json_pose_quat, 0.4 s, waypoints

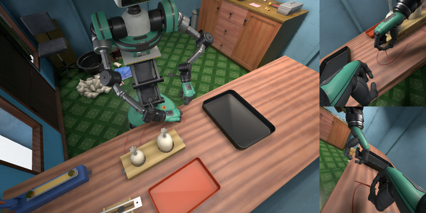R 573 68 53, -7 35 -94, 8 94 34, 0, tips 18 39 107, 19 51 108, 7 45 63, -10 43 56, -22 42 51. L 469 151 48, 1 -19 -98, -100 -7 1, 4, tips 17 -33 106, 18 -61 108, 6 -43 74, -10 -40 66, -21 -39 60. Base. Camera 1000 -140 796, -59 15 -80, 31 95 -5
{"right": {"position": [0.573, 0.068, 0.053], "rotation": [0.041, -0.035, -0.983, -0.174], "gripper": 0.000, "thumb": [0.018, 0.039, 0.107], "index": [0.019, 0.051, 0.108], "middle": [0.007, 0.045, 0.063], "ring": [-0.010, 0.043, 0.056], "little": [-0.022, 0.042, 0.051]}, "left": {"position": [0.469, 0.151, 0.048], "rotation": [0.068, 0.729, -0.678, 0.070], "gripper": 0.004, "thumb": [0.017, -0.033, 0.106], "index": [0.018, -0.061, 0.108], "middle": [0.006, -0.043, 0.074], "ring": [-0.010, -0.040, 0.066], "little": [-0.021, -0.039, 0.060]}, "base": [0.000, 0.000, 0.000]}

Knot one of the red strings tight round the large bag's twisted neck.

{"right": {"position": [0.555, 0.007, 0.026], "rotation": [0.151, -0.170, -0.958, -0.173], "thumb": [0.018, 0.047, 0.102], "index": [0.021, 0.042, 0.102], "middle": [0.007, 0.044, 0.063], "little": [-0.021, 0.041, 0.052]}, "left": {"position": [0.490, 0.112, 0.028], "rotation": [0.049, 0.734, -0.676, 0.048], "middle": [0.006, -0.043, 0.075], "ring": [-0.010, -0.041, 0.066], "little": [-0.021, -0.038, 0.060]}}
